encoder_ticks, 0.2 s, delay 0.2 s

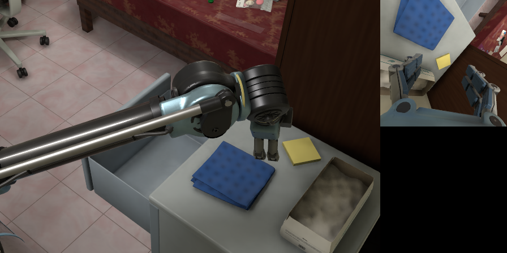R joints -51 3 74 24 70 20, 589 558 1212, -9 50 -86, -42 76 49, 96. Camera 870 -128 1979, -40 56 -73, 79 62 4
1467,2086,2893,2318,2845,2277,96

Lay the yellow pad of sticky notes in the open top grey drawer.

1381,2128,2922,2151,2769,2254,96
